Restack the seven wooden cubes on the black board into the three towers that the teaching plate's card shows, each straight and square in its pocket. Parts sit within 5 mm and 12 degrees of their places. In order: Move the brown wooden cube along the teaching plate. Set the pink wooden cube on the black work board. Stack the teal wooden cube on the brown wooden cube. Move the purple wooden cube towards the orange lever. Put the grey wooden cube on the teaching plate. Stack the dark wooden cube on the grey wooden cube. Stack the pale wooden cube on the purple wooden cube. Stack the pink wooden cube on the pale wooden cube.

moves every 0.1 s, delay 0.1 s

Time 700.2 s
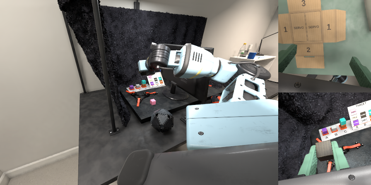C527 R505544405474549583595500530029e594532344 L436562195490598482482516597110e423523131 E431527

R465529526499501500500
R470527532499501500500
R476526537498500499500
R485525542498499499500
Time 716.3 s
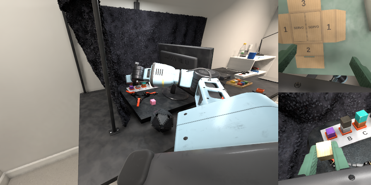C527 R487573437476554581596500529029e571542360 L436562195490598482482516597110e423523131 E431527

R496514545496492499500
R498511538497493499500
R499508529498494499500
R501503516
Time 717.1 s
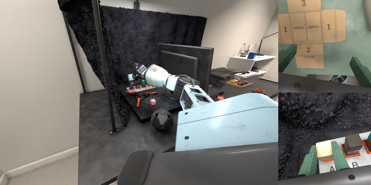C527 R485581460466560572590500543029e556552364 L435562195490598482482516597110e423523131 E431527

hold
R500499501
R501499501
hold
hold
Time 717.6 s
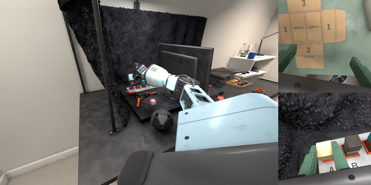C527 R485581461466560572590500543029e556552364 L436562195490598482482516597110e423523131 E431527

hold
R499501504
R497503507
R496504508
R497504507
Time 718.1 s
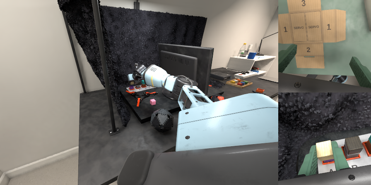C527 R485582463466560572590500543029e554553364 L436562195490598482482516597110e423523131 E431527

R499506505
R499508503
R500508501
R500508500
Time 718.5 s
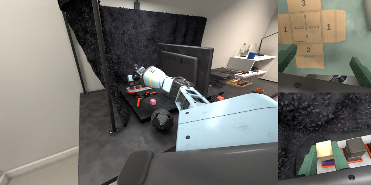C527 R484585465466560572590500543029e551555364 L436562195490598482482516597110e423523131 E431527

R500507500
R500507500
hold
hold
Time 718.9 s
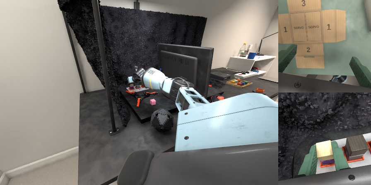C527 R484587465466560572590500543029e551555365 L436562195490598482482516597110e423523131 E431527

hold
R500502500500500500523
hold
hold
hold
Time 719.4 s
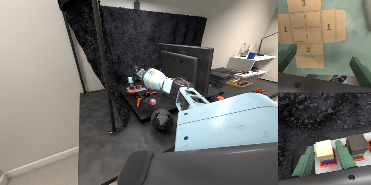C527 R484588465466560572590500543051e551555364 L436562195490598482482516597110e423523131 E431527

hold
hold
R501493497
R502486493500501500500
R504484484500502500500
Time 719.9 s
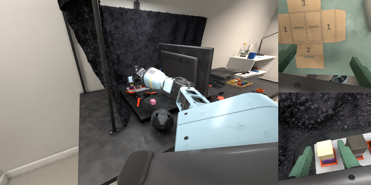C527 R484586464466560572590500543052e552555364 L436562195490598482482516597110e423523131 E431527

R505488473500503500506
R507494462500505500500
R508499454500506500500
R509502449500506500500e530480491
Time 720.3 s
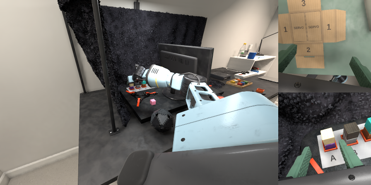C527 R487581450470559575593500537058e563548363 L435562195490598482482516597110e423523131 E431527

R511504448499506500500
R512504448499507500500
R514505448499506499500
R518505449499505500500
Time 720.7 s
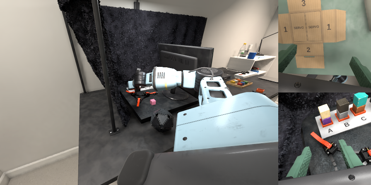C527 R492582427478559577596500528058e574540358 L436562195490598482482516597110e423523131 E431527

R523505452499504500500
R533504462498501499500
R542504473497498499500
R547504485494495498500e536472464
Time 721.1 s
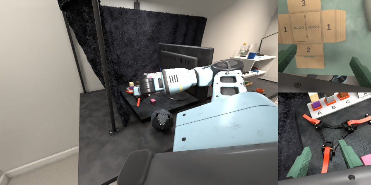C527 R504584409480560577597500525058e585531351 L436562195490598482482516597110e423523131 E431527

R546504494492493498500
R539504499494492499500
R529504501498493499500
R516503501
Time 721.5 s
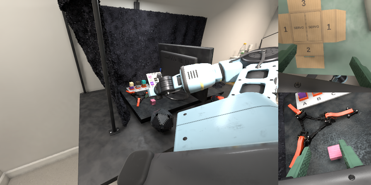C527 R522586406474567570594500535058e598520336 L436562195490598482482516597110e423523131 E431527

R505502500500499500500
R500501500
hold
R500501501
R500506502
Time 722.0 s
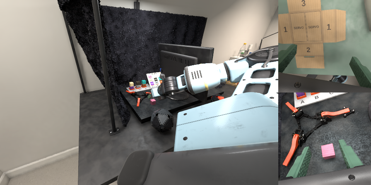C527 R525586406473567569593500537058e601518332 L436562195490598482482516597110e423523131 E431527

R500512503500499500500
R500515504
R500515504
R499514503
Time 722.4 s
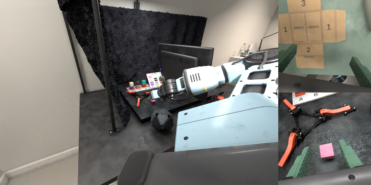C527 R525591408472567569593500537058e600520334 L436562195490598482482516597110e423523131 E431527

R499513502
R500509502
R500506501
hold
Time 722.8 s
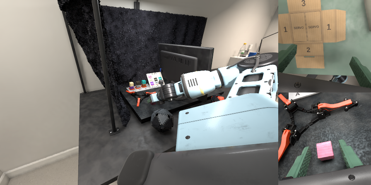C527 R525596409472567569593500537058e599524337 L436562195490598482482516597110e423523131 E431527

hold
R500500500
R500500500500500500464
hold
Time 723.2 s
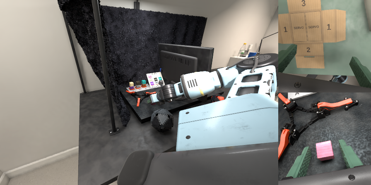C527 R525597409472567569593500537057e599524337 L436562195490598482482516597110e423523131 E431527

hold
hold
hold
hold
R500500500500500500492
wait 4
R499492500
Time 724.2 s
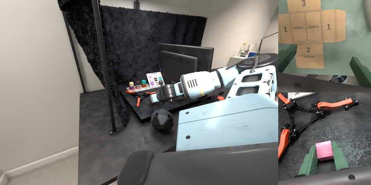C527 R525597409472567569593500537029e599524337 L436562195490598482482516597110e423523131 E431527

R498484500
R491478499504502501500
R481475498507504503500
R468476499510507504500
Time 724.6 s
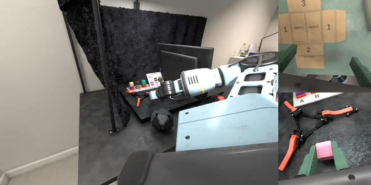C527 R522589408473564572594500535029e599523336 L436562195490598482482516597110e423523131 E431527

R459477503511509503500
R454481511508509502500
R456486520503508501500
R461490530497503499500
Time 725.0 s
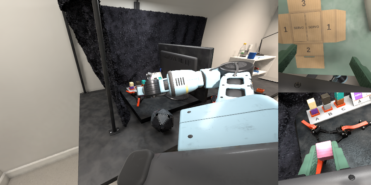C527 R504580411480553582597500524029e590532347 L436562195490598482482516597110e423523131 E431527

R467492538494498498500
R474493544493494498500
R480493547492492498500
R485493549494492499500
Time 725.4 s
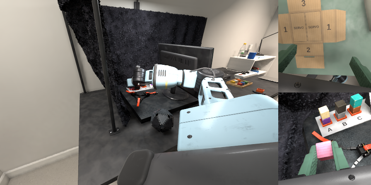C527 R490577429479562576596499527029e575540358 L436562195490598482482516597110e423523131 E431527

R489494551496492499500
R493495551498492499500
R495495548499493500500
R498496540500495500500
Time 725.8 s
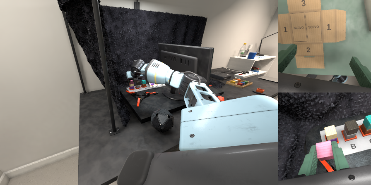C527 R486575450472568568592500538029e561548363 L436562195490598482482516597110e423523131 E431527

R500496531501496500500
R501497518
R501498507
hold
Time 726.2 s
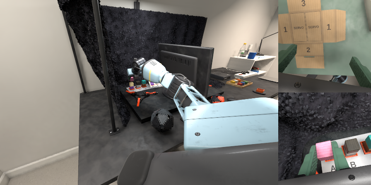C527 R485574461468568566591501542029e549551365 L436562195490598482482516597110e423523131 E431527

hold
R500501503501500500500
R499502506
R498503507
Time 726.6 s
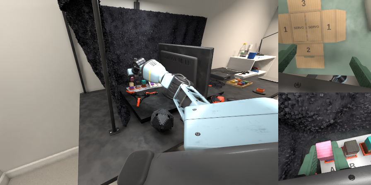C527 R485574462468567567591500542029e549552365 L436562195490598482482516597110e423523131 E431527

R499503507501500500500
R499505505
R500507502
R500508501
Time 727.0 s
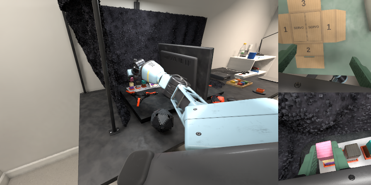C527 R484576465468566568590500543029e546553365 L436562195490598482482516597110e423523131 E431527

R500507500
R500507500
R500506500
R500504500
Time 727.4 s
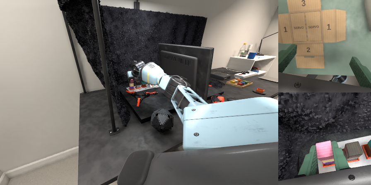C527 R484579465468566568591500543029e546553365 L436562195490598482482516597110e423523131 E431527

hold
hold
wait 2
R501500500500500500523
hold
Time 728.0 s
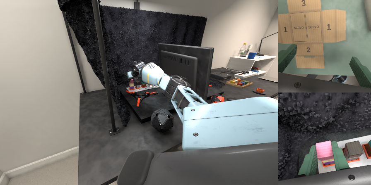C527 R484580465468566568590500543029e546554365 L436562195490598482482516597110e423523131 E431527

R500500500
hold
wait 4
R499500500
hold
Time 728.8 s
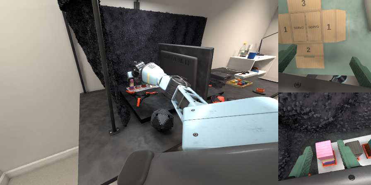C527 R484580465468566568590500543052e546554365 L436562195490598482482516597110e423523131 E431527

hold
hold
R501494499
R501487498499500499500e500493500
R499481498497501498500
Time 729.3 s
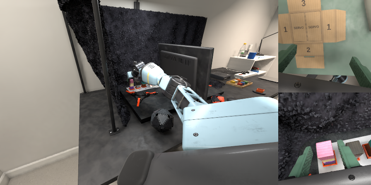C527 R484579464468566568590500543052e546553365 L436562195490598482482516597110e423523131 E431527

R496478499495503498540
R493478500493505497540
R493477500491508496540
R498471493493511497540
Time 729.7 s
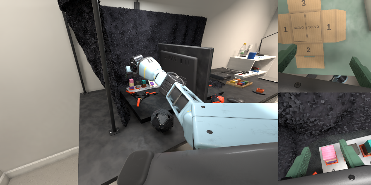C527 R483570464473572564592500539067e537549365 L436562195490598482482516597110e423523131 E431527

R505463485498513499528
R513465483504513501500
R516474482508512502500
R519486480509506502500
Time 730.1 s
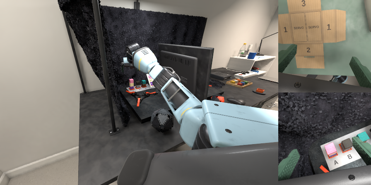C527 R485556459485575565598500522110e534544365 L436562195490598482482516597110e423523131 E431527

R522494477508498502500
R523499477506493501500
R519501479504491501500
R511503486502493501500
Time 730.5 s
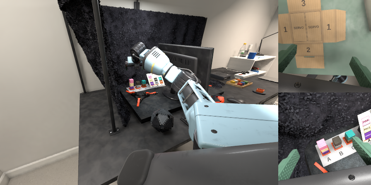C527 R494551449485566574598500521110e557546364 L435562195490598482482516597110e423523131 E431527

hold
R500502499
hold
hold
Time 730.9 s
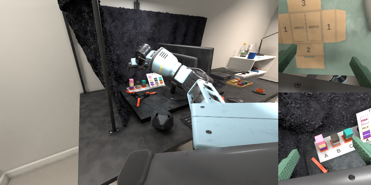C527 R497552446480564574596500527110e566544362 L436562195490598482482516597110e423523131 E431527

hold
hold
hold
hold
